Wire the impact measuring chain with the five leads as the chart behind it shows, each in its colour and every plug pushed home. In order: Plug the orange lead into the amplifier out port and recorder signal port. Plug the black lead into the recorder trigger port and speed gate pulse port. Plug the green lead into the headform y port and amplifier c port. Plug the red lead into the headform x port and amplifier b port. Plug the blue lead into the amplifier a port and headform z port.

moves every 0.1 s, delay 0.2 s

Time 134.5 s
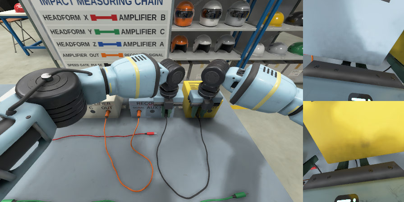C543 R553609338500600502600500502028e609557284 L517608339500600500600500500014e453544298 E500544

hold
hold
hold
hold
R499500499
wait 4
L499500500500500500514
hold
hold
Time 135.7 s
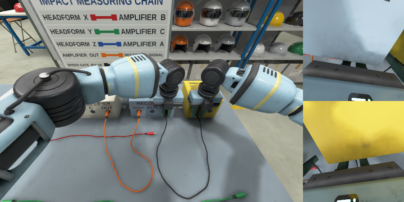C543 R553609338500600502600500502028e609557284 L517608339501600500600499500014e452544297 E500544

hold
R500498500e501495500 L500498499500499500500
R500489495499503500500 L500489495500497500500
R501480488499507500500 L499479489500494500500e493484501
R504474480499510500500 L495473482500490500500e485478501
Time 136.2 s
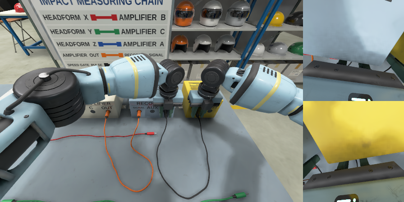C543 R553608337500600502600500502028e610555284 L517608339501600500600499501028e451543298 E500544

R507472476499512501500 L488472477500488500500e477477501
R509479477499514501500 L475479476499485500500
R510488480500515500500 L463488475499483500500
R512496480499516500500 L455496475499482500500
R514498479499516500500e508500492 L452498475500482500500e448490492
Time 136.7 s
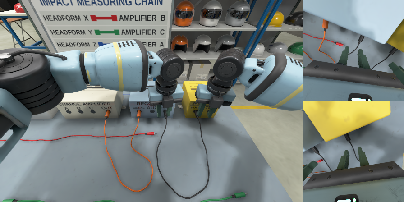C543 R556596327499600501598501480028e617552279 L509596328501600501597499523028e435533298 E500544

R516500479500516500500e518500484 L451500475499482501500e449490490
R516501479500516500500 L451501474499482501500
R516500478500516500500 L451501475499482500500
R515500479499515500500 L451500476499482500500
R515501480499516500500 L453501476499481500500e456497477
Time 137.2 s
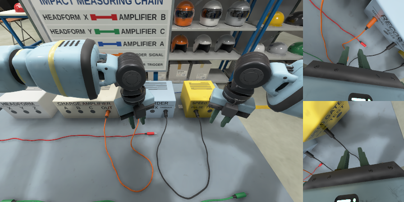C543 R564595315500600501588501452028e627551270 L484594314500600501585499553028e407529291 E500544

R515501481500516500500 L455501477500481501500
R514500481500516500500 L457500478500482501500
R514500482499517500500 L457501478499482500500
R514500482499517500500 L457501479499481500500
R513501482500516500500 L458500479499481500500
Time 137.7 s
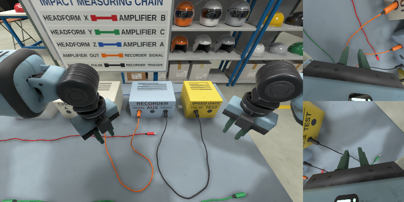C543 R571596305500600501569501428028e635551259 L459595302500600501562499579028e384529277 E500544

R513501482500516500500 L459500478500482501500e466504461
R514501482500517500500 L458501478500482501500e468505457
R514503482500517500500 L459502479499482500500
R514505481499516500500 L459505479499482500500
R517509477499516500500 L461510480500483501500
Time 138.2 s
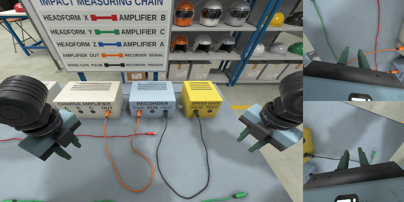C543 R579596295500600501543501410028e641549247 L436595290500600501531499595028e365533254 E500544

R520514473500515500500 L465514482500483501500
R519515475500512500500 L472514485500486500500
R514513481500509500500 L479512489500490500500
R508507490500505500500 L489508494
L496503499499498501500
